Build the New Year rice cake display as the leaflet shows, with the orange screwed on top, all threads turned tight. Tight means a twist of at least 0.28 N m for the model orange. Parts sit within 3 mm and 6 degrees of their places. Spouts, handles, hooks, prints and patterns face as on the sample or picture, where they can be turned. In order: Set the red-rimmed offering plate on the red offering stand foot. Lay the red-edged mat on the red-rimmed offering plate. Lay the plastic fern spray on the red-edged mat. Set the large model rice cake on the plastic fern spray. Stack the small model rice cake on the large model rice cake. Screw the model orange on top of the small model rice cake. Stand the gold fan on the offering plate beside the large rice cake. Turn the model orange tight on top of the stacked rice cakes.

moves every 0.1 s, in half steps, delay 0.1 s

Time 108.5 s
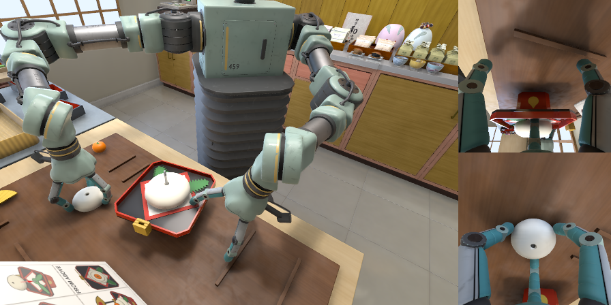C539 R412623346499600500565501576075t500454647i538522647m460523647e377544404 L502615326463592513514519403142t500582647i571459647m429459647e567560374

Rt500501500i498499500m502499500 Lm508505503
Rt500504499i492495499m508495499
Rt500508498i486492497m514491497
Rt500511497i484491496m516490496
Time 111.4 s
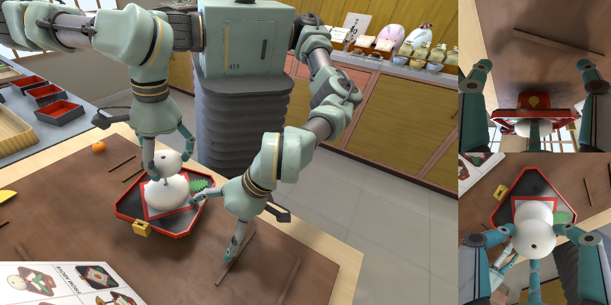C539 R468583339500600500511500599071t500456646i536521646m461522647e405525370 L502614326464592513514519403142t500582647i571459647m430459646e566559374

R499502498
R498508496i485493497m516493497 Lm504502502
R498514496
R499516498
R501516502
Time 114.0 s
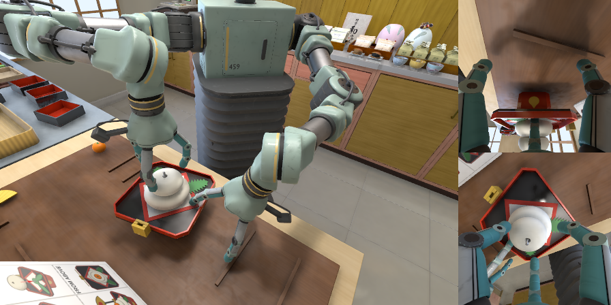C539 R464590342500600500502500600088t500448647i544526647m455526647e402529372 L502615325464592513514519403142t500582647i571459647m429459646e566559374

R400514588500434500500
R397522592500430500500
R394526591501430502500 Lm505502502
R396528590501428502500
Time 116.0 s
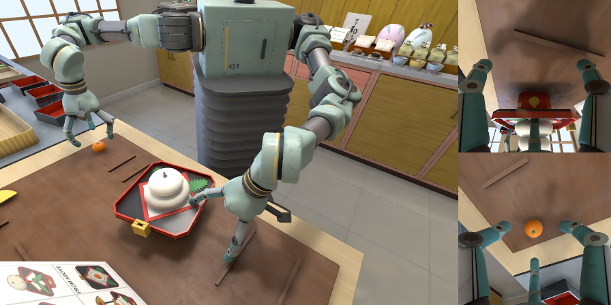C539 R395611399500600500400500501090t500447647i546527647m454526647e373549466 L502615326464593513514519403142t500582647i571459647m429459646e566559374

R503498503
hold
R503506503t500505500i496498500m504498500
R505518502
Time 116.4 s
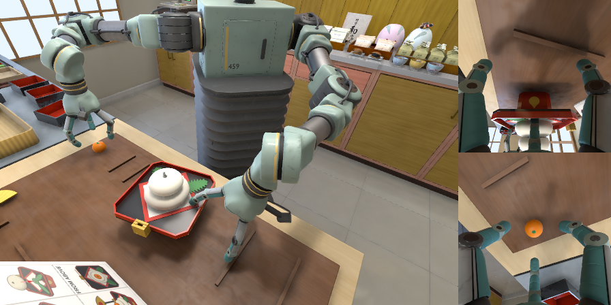C539 R395611399500600500400500501089t500448647i546526647m454526647e373549466 L502615326464592513514519403142t500582647i571459647m429459646e566559374

R505534502t500505500i496498500m504498500e500520496
R505544502t500505500i496498500m504497500
R503548503t500505500i496497500m504497500
R502544504t500505500i496497500m504497500
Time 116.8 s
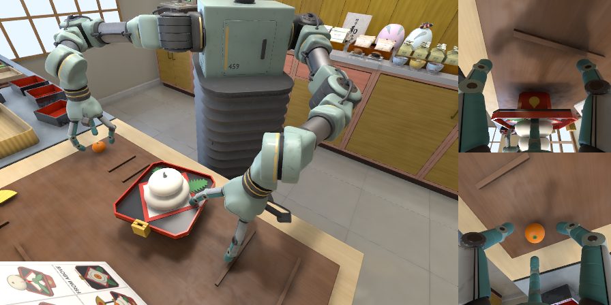C539 R396617399500600500400500501078t500454647i541524647m459524647e374551466 L502615326464592513514519403142t500582647i571459647m429459646e566559374

R501534502t500505500i496497500m504498500 Lm505503503
Rt500505500i495498500m505498500
Rt500505500i495498500m505498500
Rt500505500i495498500m505497500
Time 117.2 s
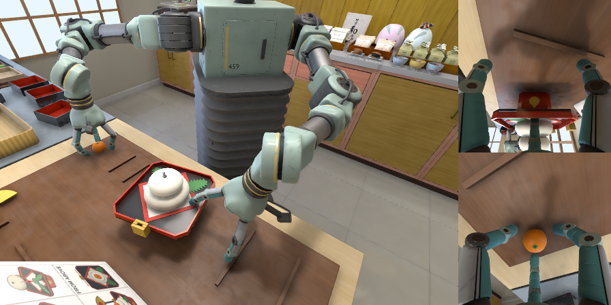C539 R396622399500600500400500501066t500460647i536521647m464521647e374553465 L502614326464592513514519403142t500582647i571459647m429459647e566559374

Rt500505500i495497500m505497500
Rt500505500i495497500m505497500
Rt500505500i495497500m505497500
Rt500505500i495497500m505497500 Lm505504502
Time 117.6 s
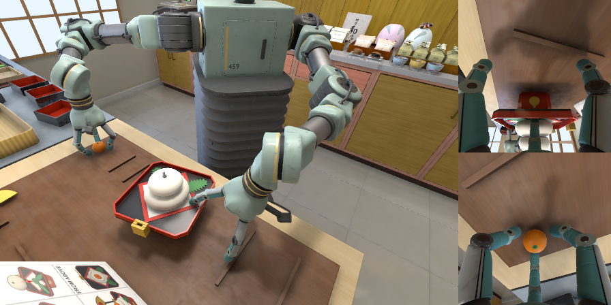C539 R396622399500600500400500501053t500467647i531518647m470518647e374553465 L502614326464592513514519403142t500582647i571459647m429459647e566559374

Rt500505500i495497500m505497500
Rt500505500i495497500m505497500 Lm505504501
Rt500505500i495497500m505497500 Lm505503501
Rt500505500i495497500m505497500
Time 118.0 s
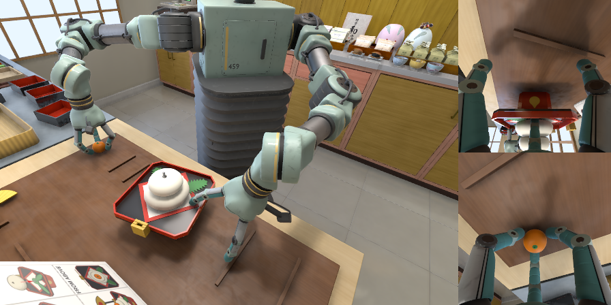C539 R396622399500600500400500501040t500473647i525515647m475514647e374553465 L502614326464592513514519403142t500582647i571459647m429460647e566559374

Rt500501500i495497500m501499500
Rt500503499i496497498m505497498
Rt500507497i492495496m510494496
Rt500511496i488493494m514492494
Rt500511496 Lm505502503
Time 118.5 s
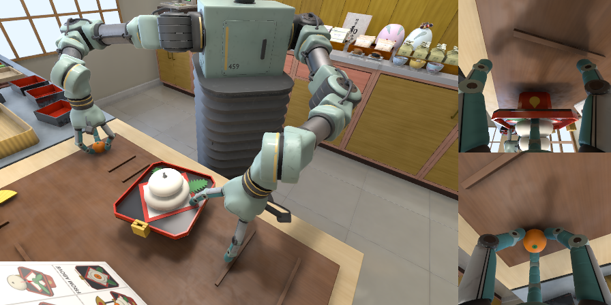C539 R396622399500600500400500501037t500474647i523513647m477513647e374553465 L502615326464593513514519403142t500582647i571459647m429460646e566559374

hold
R501494502t500510496
R501482502
R504466500
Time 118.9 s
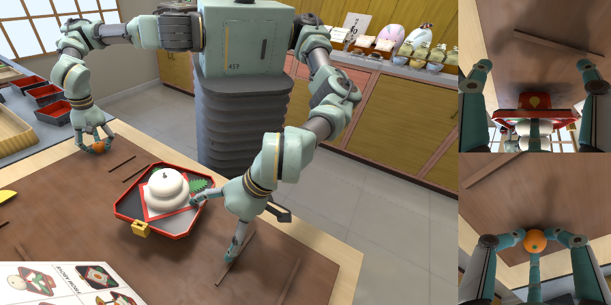C539 R396622399500600500400500501035t500475647i522513646m477513647e374553465 L502614326464592513514519403142t500582647i571459647m429459647e566559374

R519448489500490500500e493488479
R538436472500478500500e486486451
R564432448500462500500
R584432430500450500500
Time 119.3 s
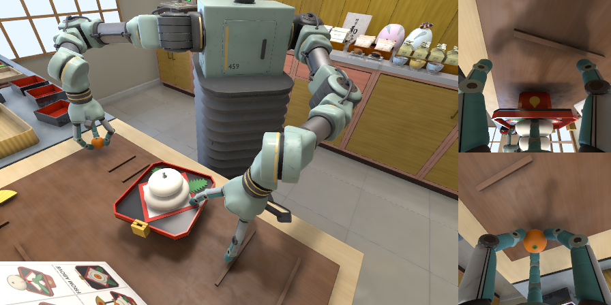C539 R398616398500600500400500497035t500475646i522513646m477513647e373551463 L502614326464592513514519403142t500582647i571459647m429459647e566559374

R599438419500442500500
R606440414500438500500
R609444412500436500500 Lm505503501
R609444412500436500500
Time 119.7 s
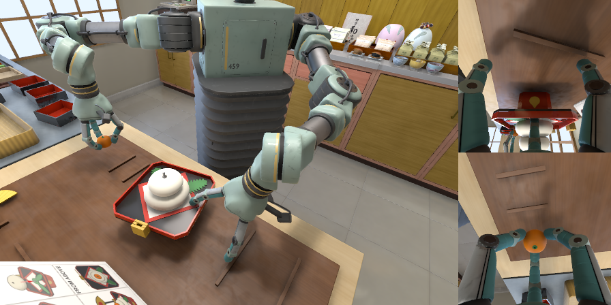C539 R412606385500600500405500467035t500475646i522513646m477513647e370546441 L502614325464592513514519403142t500582647i571459647m429459647e566559374

R609446412500436500500
R609444412500436500500
R611444411500436500500 Lm504503502
R611444411500436500500m512491494e571454348
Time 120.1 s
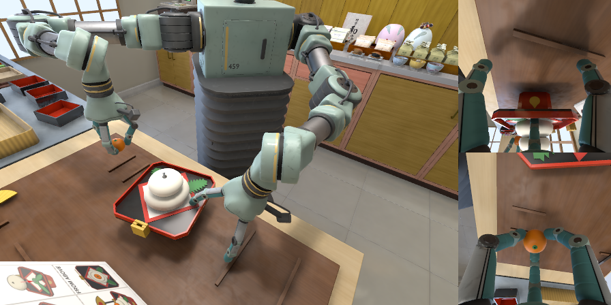C539 R429597370500600500423500436035t500475646i522513646m477513647e374540413 L502615326464592513514519403142t500582647i571459647m429459646e566559374

R611446411500436500500
R609446412500436500500 Lm504503503
R607448413499436498500
R603452417499438498500 Lm505503503
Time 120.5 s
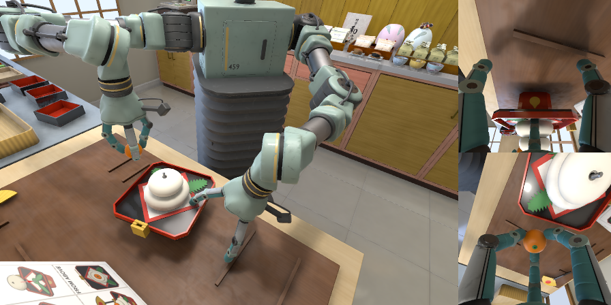C539 R447589355499600501451500413035t500475646i522513646m477513647e386533389 L502615325464592513514519403142t500582647i571459647m429459646e566559374

R594460426497444499500
R581468436498454501500
R561482452498466501500
R542492467500476500500 Lm505503502
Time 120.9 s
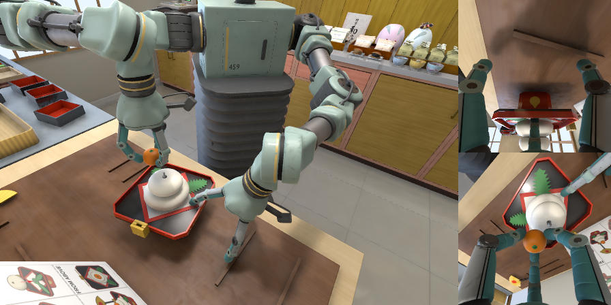C539 R463583342500600500481500402035t500475646i522513646m477513647e400526374 L502614325464592513514519403142t500582647i571459647m429459647e566559374

R523498483
hold
R504498500497498499500
hold
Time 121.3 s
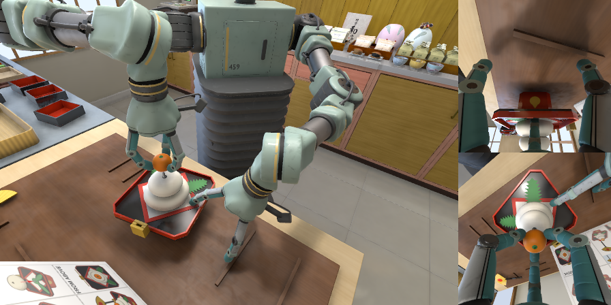C539 R468582338500600500492500400035t500475646i522513646m477513647e406525370 L502614325464592513514519403142t500582647i571459647m429459647e566559374

hold
R502496504500500500500
Lm505503501
R499498503
